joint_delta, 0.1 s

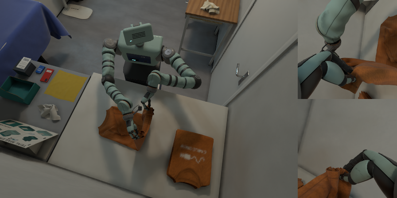R joints 100 11 -34 49 39 -51 74, 758 130 291, 43 57 -70, 86 -3 51, 0, tips 13 30 105, 18 43 106, 3 42 106. L joints 98 66 -47 118 92 -103 60, 567 154 290, 42 29 -86, -79 58 -19, 2, tips 13 -27 105, 18 -42 105, 1 -42 106. Torso joints 152. Base. Camera 969 228 1315, -41 -7 -91, -18 98 1

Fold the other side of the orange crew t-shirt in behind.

R474510506534495487518500t502525489i498483492m501491495 L504482482506487485519498t503473489i497516492m503509495 B500500500
